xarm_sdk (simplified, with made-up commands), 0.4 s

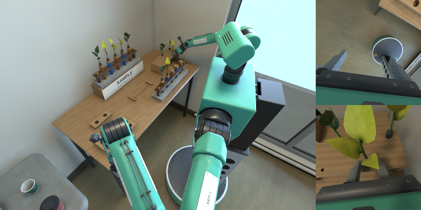R 520 -803 967, 69 -16 -70, -22 -97 0, 38. L 365 432 1222, 0 0 -100, 0 -100 0, 110. Base. Camera 157 639 1852, 23 -62 -75, -94 -35 0
right.set_servo_cartesian([520.2, -802.9, 967.2, -180.0, -45.4, -13.0])
right.set_gripper_position(296)
left.set_servo_cartesian([365.0, 431.7, 1222.3, 180.0, 0.2, 0.0])
left.set_gripper_position(850)
base.move(0.0, 0.0, 0.0)

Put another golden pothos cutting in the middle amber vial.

right.set_servo_cartesian([525.0, -803.6, 965.4, -179.8, -45.3, -13.4])
right.set_gripper_position(3)
left.set_servo_cartesian([364.4, 431.9, 1222.4, 179.9, 0.2, 0.0])
base.move(-0.2, -0.2, 0.0)
